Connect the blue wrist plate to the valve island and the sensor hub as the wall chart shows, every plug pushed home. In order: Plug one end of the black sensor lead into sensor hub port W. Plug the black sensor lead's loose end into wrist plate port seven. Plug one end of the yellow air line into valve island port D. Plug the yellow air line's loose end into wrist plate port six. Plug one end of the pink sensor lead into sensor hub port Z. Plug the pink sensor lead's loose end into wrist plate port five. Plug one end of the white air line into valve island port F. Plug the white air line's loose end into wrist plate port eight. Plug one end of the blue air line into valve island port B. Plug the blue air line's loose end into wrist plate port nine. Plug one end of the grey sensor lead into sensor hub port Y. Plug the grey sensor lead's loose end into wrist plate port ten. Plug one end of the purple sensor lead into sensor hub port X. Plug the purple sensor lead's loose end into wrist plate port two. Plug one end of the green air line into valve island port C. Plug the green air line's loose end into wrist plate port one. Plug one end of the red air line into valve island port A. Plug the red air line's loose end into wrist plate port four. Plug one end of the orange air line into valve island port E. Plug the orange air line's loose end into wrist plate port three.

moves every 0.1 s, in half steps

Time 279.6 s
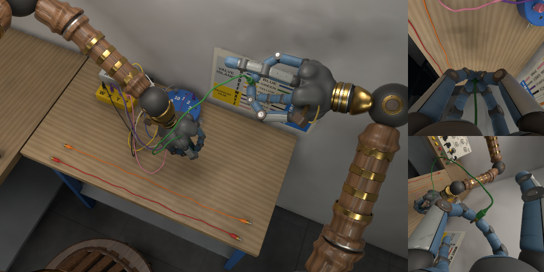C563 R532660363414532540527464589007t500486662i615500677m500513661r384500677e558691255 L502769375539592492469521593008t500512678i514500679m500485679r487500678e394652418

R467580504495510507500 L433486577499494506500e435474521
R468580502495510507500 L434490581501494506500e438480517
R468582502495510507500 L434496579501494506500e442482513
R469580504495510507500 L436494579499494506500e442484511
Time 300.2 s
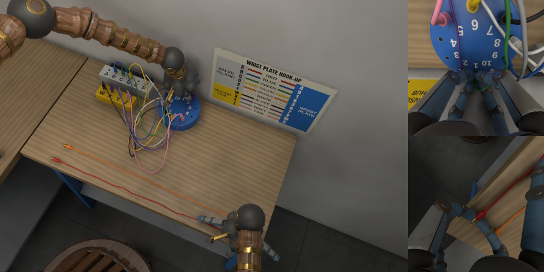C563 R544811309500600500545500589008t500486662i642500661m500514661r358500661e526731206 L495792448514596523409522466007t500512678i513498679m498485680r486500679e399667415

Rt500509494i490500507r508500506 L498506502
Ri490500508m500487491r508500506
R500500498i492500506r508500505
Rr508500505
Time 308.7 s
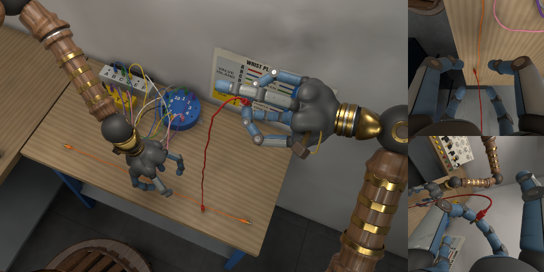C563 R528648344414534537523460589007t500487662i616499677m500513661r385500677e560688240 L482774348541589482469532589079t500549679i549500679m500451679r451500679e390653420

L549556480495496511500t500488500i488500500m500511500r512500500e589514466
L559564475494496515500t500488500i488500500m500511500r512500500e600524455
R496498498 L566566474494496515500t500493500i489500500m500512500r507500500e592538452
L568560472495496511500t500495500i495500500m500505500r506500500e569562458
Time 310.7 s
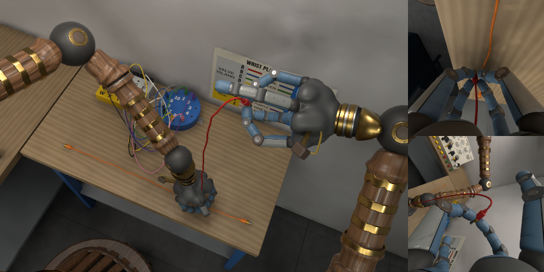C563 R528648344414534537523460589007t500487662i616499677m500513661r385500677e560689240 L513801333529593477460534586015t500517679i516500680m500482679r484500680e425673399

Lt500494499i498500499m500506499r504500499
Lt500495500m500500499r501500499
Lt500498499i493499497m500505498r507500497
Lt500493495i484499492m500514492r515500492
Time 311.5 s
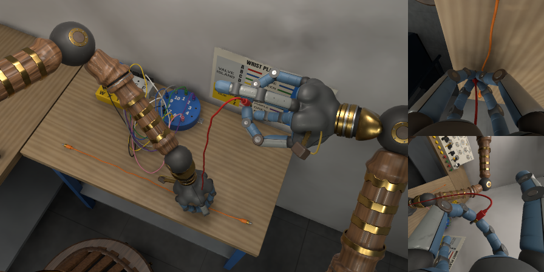C563 R528648344414534537523460589007t500487662i616499677m500513661r385500677e560689240 L513801333529593477460534586008t500512678i514501679m500485679r487501679e425673399

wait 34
Lm499523486r523498486
hold
hold
L488474503
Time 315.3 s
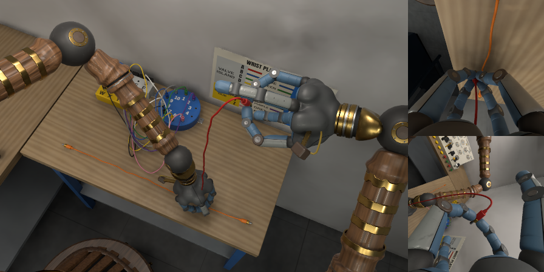C563 R528648343414534537523460589007t500487662i616499677m500513661r385500677e560689240 L513800333529593477460534586008t500512678i514501679m500485679r487500679e425673399

L475446509e484460520
L464424516e477438527
L457414519
L453414527500500502500
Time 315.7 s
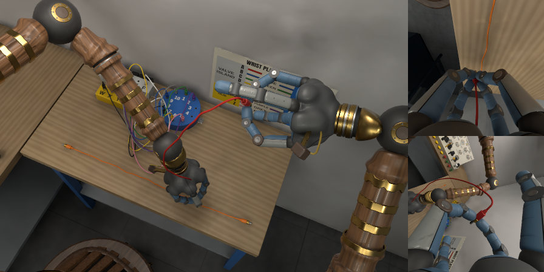C563 R528648343414534537523460589007t500487662i616499677m500513661r385500677e560689240 L505783337529593477460533586008t500512678i514501679m500485679r487500679e418661406

R494500501e499498506 L449418536e450432532
R489516505498502500500e496510502 L444432550502498502500e444436532
R485536508498504502500e490528499 L442446564502498502500e436446533
R480554514497506506500e484544496 L441464574502498502500e432458532
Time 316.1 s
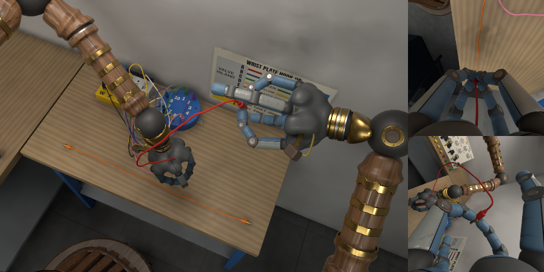C563 R526654345414533539525462589007t500487662i616499677m500513661r385500677e559692239 L493770350529594479459532585008t500512678i514501679m500485679r487500679e404646414

R476564519495508507500 L440476580502498504500e432466526
R474570519495508505500 L442488584502496504500e431474524
R474570517495508505500 L444494586502496502500e433480520
R474568517495508505500 L442496586504496502500e433484518
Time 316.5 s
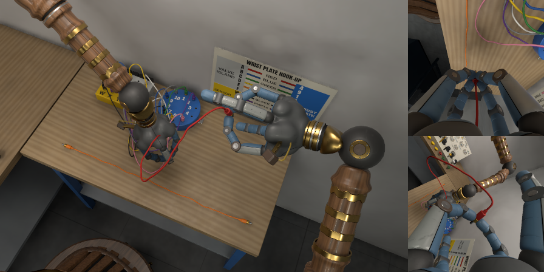C563 R521670350415530543533467588007t500487662i616499677m500513661r385500677e553704237 L481767369527594482456529585008t500512678i514501679m500485679r487500679e388639419

R474568517495508505500 L442494586504496504500e434488516
R474570517495508505500 L444496586504496504500e436488513
R474568519495508505500 L444496586504496502500e441490509
R474568519495508505500 L444496586504498502500e437494509
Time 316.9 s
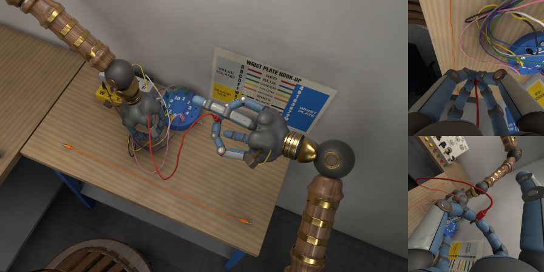C563 R515686354416527547539471587007t500487662i616500677m500513661r385500677e546716235 L468766389526595485453526584008t500512678i514501679m500485679r487500679e373635422

R476570519493508505500 L444496586504496502500e439500507
R476570517493508505500 L442496584504496502500e439500505
R474568517495510505500 L444494586504496502500e441500503
R474568517495510505500 L444496586504496504500e447504502
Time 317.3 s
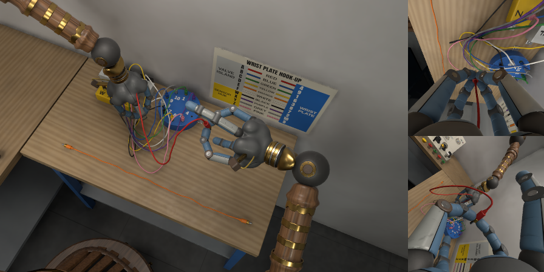C563 R510702359418524551547477585007t500487662i616499677m500513661r385500677e538727234 L456766408524596488450523583008t500512678i514501679m500485679r487500679e358633423

R474568517495508505500 L444496584504496504500e450504500
R474570519495508505500 L444496584504496502500e448510500
R476570519495508505500 L446496586504496502500e454510499
R476568517495508505500 L446496586504496502500e458512499
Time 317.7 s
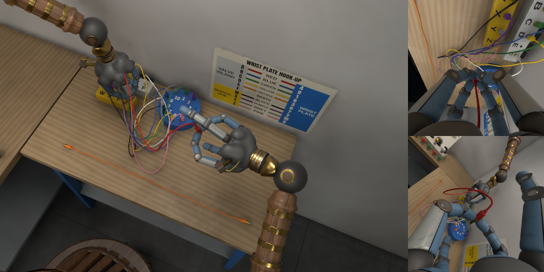C563 R505718364420522555553483583007t500487662i616499677m500513661r385500677e528737233 L444765428522597491447520582008t500512678i514501679m500485679r487500679e345634423

R476568517493508505500 L446494584504496502500e460512497
R476568517493508505500 L444494584504496502500e466516498
R476570515495508505500 L444496584506496503500e468520498
R476570517495508505500 L446498584506496503500i476499485m500522486r524500485e474520499
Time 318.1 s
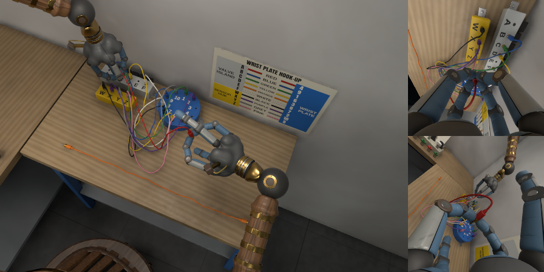C563 R500734368422520559558489580007t500487662i616499677m500513661r385500677e517745233 L431764448521598494444517581008t500512678i514501679m500485679r487500679e336636422

R476570517495508505500 L446502584506494503500e482520500
R478570518495508505500 L448514582505494505500e492522501
R478568516493510505500 L451530577507494505500e500534504
R478568516493510505500 L460548568507490507500e513544508
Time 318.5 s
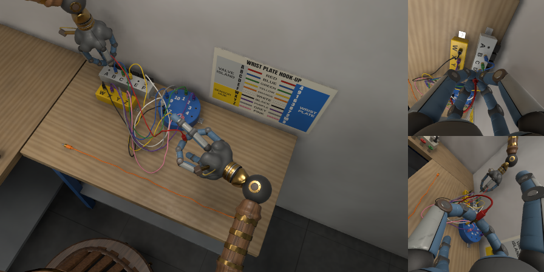C563 R495749373425518564564495576007t500487662i616499677m500513661r385500677e506752233 L420770466518598499440512579008t500512678i514501679m500485679r487501679e332642422

R476566515495508505500 L467562559509490507500e521550509
R480558514496506504500e483510506 L479562542509492505500e515560506
R485544510496506504500e477512509 L487556525509492505500e510558503
R492530503e475510511 L493540511507494505500e516538504
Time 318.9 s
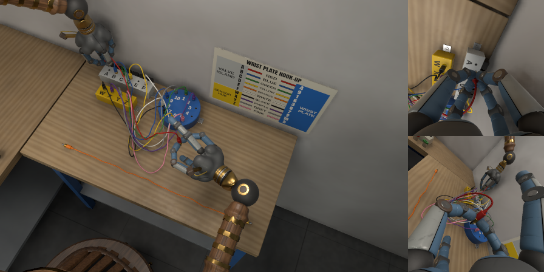C563 R491761377428517567568499573007t500487662i616499677m500513661r385500677e498756235 L415783476514599504435506576008t500512678i514501679m500485679r487501679e333653423

R494518501e487506509 L498526504506496503500e518522504
R498508498498502500500e502500504 L500510500e514510502
hold
R500500496500500500500 L502496496
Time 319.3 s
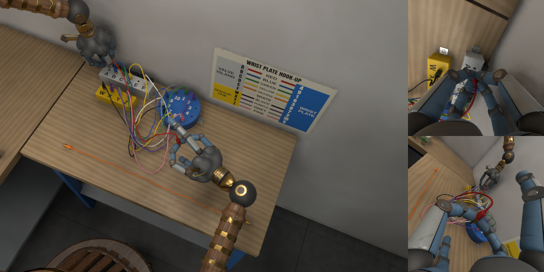C563 R491763377428518567569500573007t500487662i616499677m500513661r385500677e496757235 L415786476513599506434504575008t500512678i514501679m500485679r487501679e335655423

hold
hold
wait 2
R502498496 L502496496
R505498495 L505496495
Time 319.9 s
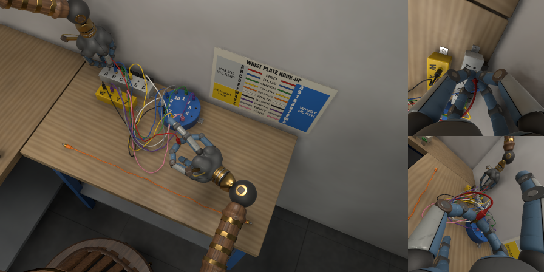C563 R491763377428518567568500573007t500487662i616499677m500513661r385500677e496757235 L415786476513599507434504575008t500512678i514501679m500485679r487501679e335655423

hold
hold
hold
L496508496
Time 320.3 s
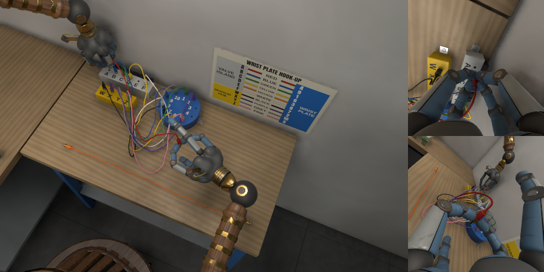C563 R491763377428518567568500573007t500487662i616499677m500513661r385500677e496757235 L415786476513599507434504575008t500512678i514501679m500485679r487501679e335655423

L495518495e496530498
L498516498e496536498
L502510498e500530498
L502508498e506528501
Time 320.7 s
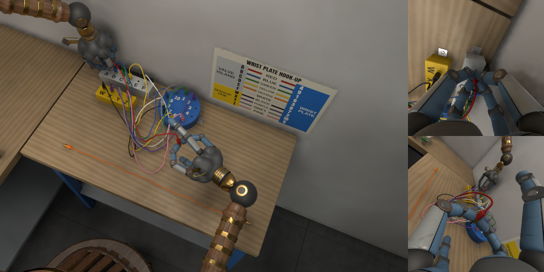C563 R491763377428518567568500573007t500487662i616499677m500513661r385500677e496757235 L415790476513599506434504575008t500512678i514501679m500485679r487501679e334661423

L504506498e510518501
L502506498
L500506498
L500506498
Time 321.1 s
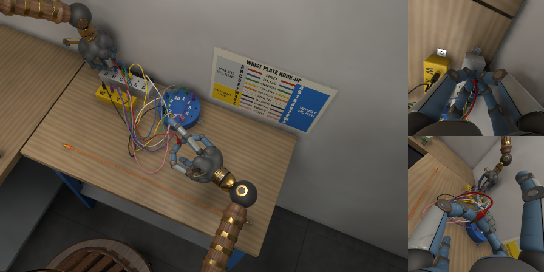C563 R491763377428518567568500573007t500487662i616499677m500513661r385500677e496757235 L415790476513599506434504575008t500512678i514501679m500485679r487501679e334662423

hold
hold
hold
L500506498
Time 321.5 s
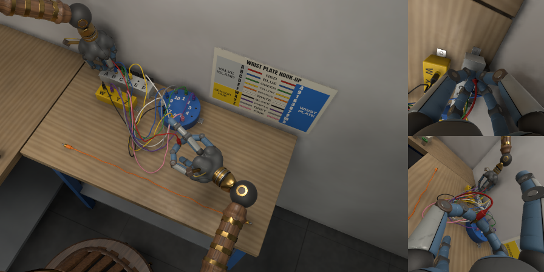C563 R491763377428518567568500573007t500487662i616499677m500513661r385500677e496757235 L415791476513599506434504575008t500512678i514501679m500485679r487501679e334663423

L500512498
L500516496
L500520498
L500522498
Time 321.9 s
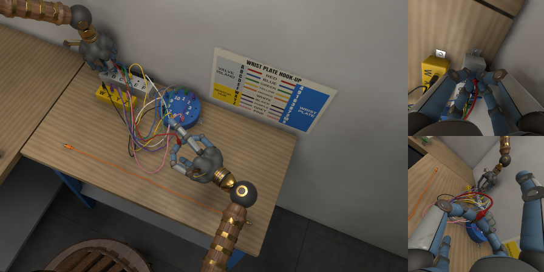C563 R491763376428518567568500573007t500487662i616499677m500513661r385500677e496757235 L415792476513599506434504575007t500512678i513501679m500485679r487501679e334664422

hold
L500510496
L502506496
hold
hold
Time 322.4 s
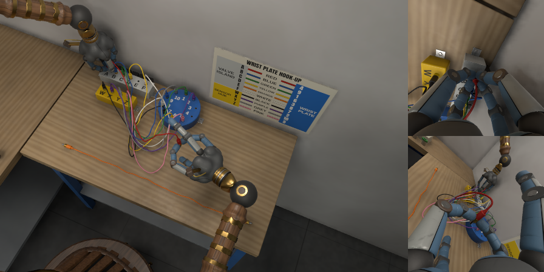C563 R491763377428518567568500573007t500487662i616499677m500513661r385500677e496757235 L415793476513599506434504575007t500512678i514501679m500485678r487501679e334665422

L500504498
hold
Lt500489494i482499490m500517491r518499490
L502502496t500496498i494500497m500506497r506500497
L502498496t500501500i501500500m500499500r499500500
hold
Lt500501499i501500499m500498499r499500499
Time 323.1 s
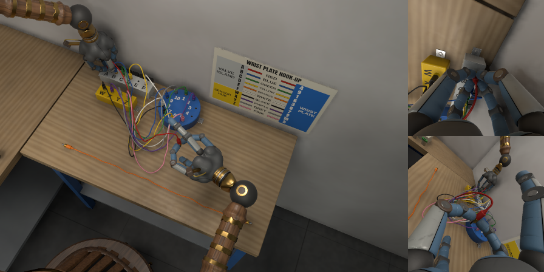C563 R491763377428518567568500573007t500487662i616499677m500513661r385500677e496757235 L415792476513599506434504575011t500514679i515501680m500484679r485501680e334664422

Lt500502499i502500499m500498499r498500499
L500496498t500506499i506499499m500494500r493500499
L498484496t500507500i507499500m499492501r493499500
L496470496t500505501i505499500e500480502
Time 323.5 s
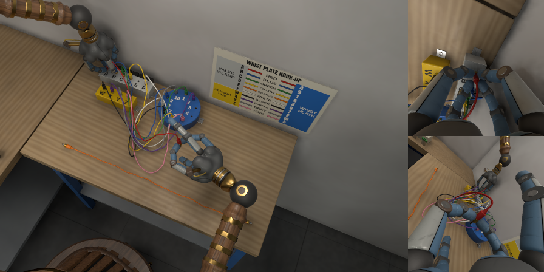C563 R491763377428518567568500573007t500487662i616499677m500513661r385500677e496757235 L415792476513599506434504575019t500519678i519501678m501480678r483501678e333664422

L496452496i501499500m500499500r494500501e496468502
L495440491498496500500t500504501i503499500m500498500r492500501e494460501
Re505498505 L499424476496490502500t500509500i508500500m500493500r486500500e488450499
L503412460494484501500t500509500i509500500m500492500r485500500e486440496
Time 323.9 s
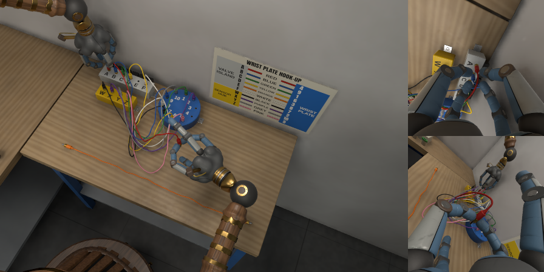C563 R491763377428518567568500573007t500487662i616499677m500513661r385500677e496757235 L414782475513599506432504573029t500524679i524500679m500476678r475500679e330653422

L505408454492480501500r494500500e489438495
L510408451492480501500r500500501e493438493
L519416444492480501500r503500500e501444494
L528426437490478501500e511448495
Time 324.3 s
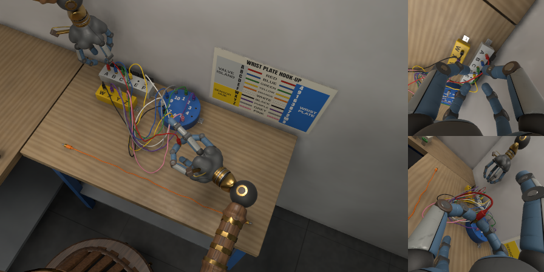C563 R491763377428518567568500573007t500487662i616499677m500513661r385500677e496757235 L417760463512599504421507561044t500532679i531500679m500469679r467500679e327637420

L539440428490476501500e519454496
L549452425492478501500e530462500
L556468422492480501500e542478505
L560478418492480501500e548482506
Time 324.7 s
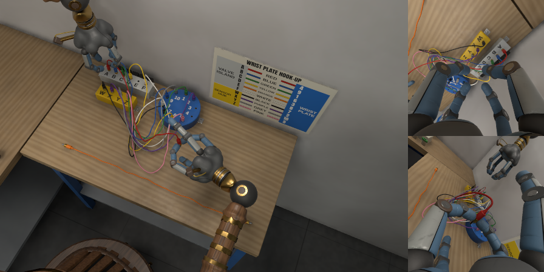C563 R491763377428518567568500573007t500487662i616499677m500513661r385500677e496757235 L427750447511599500411510545044t500532679i532500679m500468679r468500679e332628419

L562486421492482501500e552486506
L564488421492482501500e556492507
L564488421492482499500e556496507
L562488421492482499500e556496505
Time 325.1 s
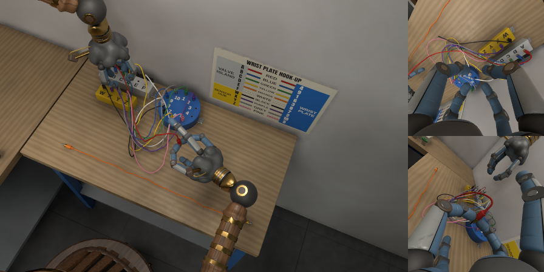C563 R491763377428518567568500573007t500487662i616499677m500513661r385500677e496757235 L441747430511599496406511531044t500532679i532500679m500468679r468500679e344624420

L561488423494482501500e562496503
L562490421494482501500e562500503
L562488421492482499500e560500501
L561488423492482499500e561502499
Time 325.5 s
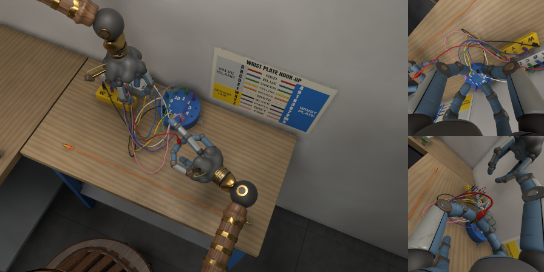C563 R491763377428518567568500573007t500487662i616499677m500513661r385500677e496757235 L455745412511599492402512516044t500532679i532500679m500468679r468500679e357622420

L561490423494482499500e567502496
L563492423494484499500e569502494
L565494425494486499500e573506493
L567498427496488500500e576512491
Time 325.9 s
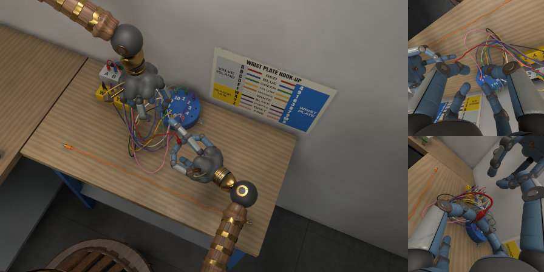C563 R491763377428518567568500573007t500487662i616499677m500513661r385500677e496757235 L470743395512599490401512503044t500532679i532500679m500468679r468500679e373621419

L569502430496490500500e578516489
L568504436496492500500e578522487
L559506447e568520486
L547508459500498498500e556518486
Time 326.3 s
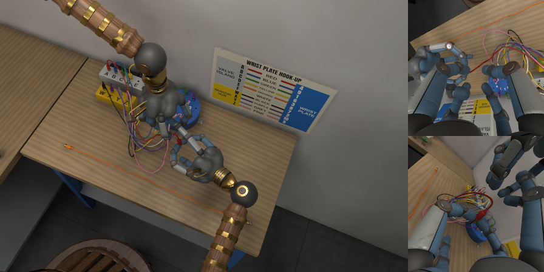C563 R491763377428518567568500573007t500487662i616499677m500513661r385500677e496757235 L484744383512599488401512497044t500532679i532500679m500468679r468500679e389623415

L532506472
L518502482
L507500491
hold
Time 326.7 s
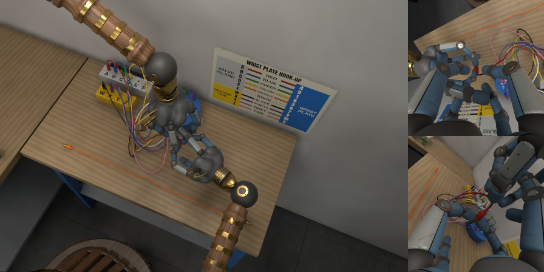C563 R491763376428518567568500573007t500487662i616499677m500513661r385500677e496757235 L491746377512599488401512496044t500532679i532500679m500468679r468500679e395625414

hold
hold
hold
L496498500
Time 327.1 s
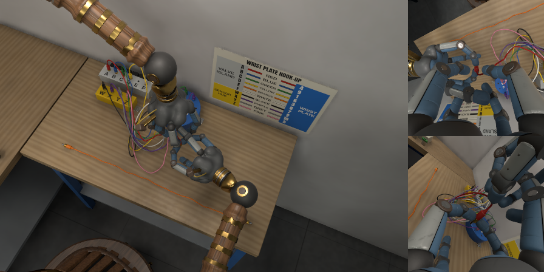C563 R491763376428518567568500573007t500487662i616499677m500513661r385500677e496757235 L491746377513598488401512496044t500532679i532500679m500468679r468500679e395625414

L494500501
hold
hold
hold
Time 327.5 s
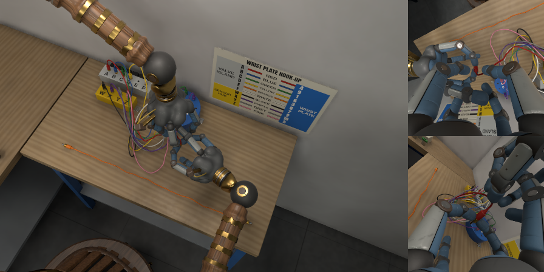C563 R491763376428518567568500573007t500487662i616499677m500513661r385500677e496757235 L490746377513598488401512496044t500532679i532500679m500468679r468500679e395625414

L500520496498500498500
L503542494496500498500t500497500i498500500m500502500r502500500e511538505
L502546496496500498500t500495500i496500500m500504500r504500500e514538504
L504536498498500496500t500495500i496500500m500504500r504500500
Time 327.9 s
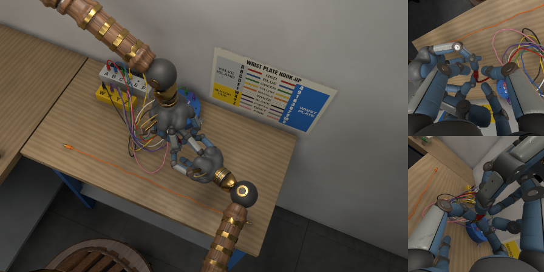C563 R491763377428518567568500573007t500487662i616499677m500513661r385500677e496757235 L492754377514598486401514496038t500528679i529500679m500471679r470500679e396630415

L500524496t500495500i495500500m500504500r505500500
L498512496i495500500m500504500r505500500
L498504498t500499500i499500500m500501500r501500500
Lt500495498i493500497m500507497r507500497
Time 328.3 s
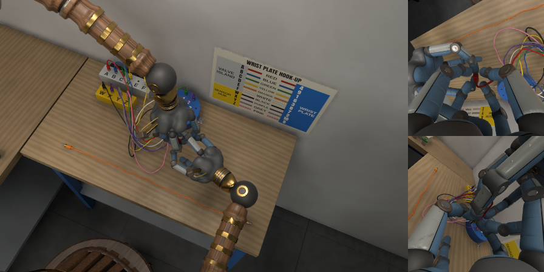C563 R491763376428518567568500573007t500487662i616499677m500513661r385500677e496757235 L492757376515598486401515496030t500524679i525500679m500474679r474500679e397633415

Lt500499500i499500500m500502500r502500500
Lt500496501i497500501m500503501r503500501
Lt500497501i498500501m500502501r502500501
Lt500495500i496500500m500504500r504500500
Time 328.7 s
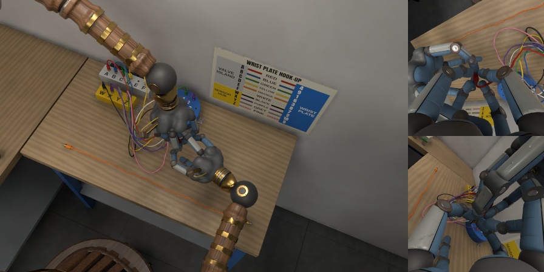C563 R491763377428518567568500573007t500487662i616499677m500513661r385500677e496757235 L492757377515598486401515496023t500520679i522500679m500478679r478500679e397633415

Lt500494500i495500500m500505500r505500500
Lt500495500i495500500m500505500r505500500
Lt500494500i494500500m500505500r505500500
Lt500500499i493500499m500506499r505500499
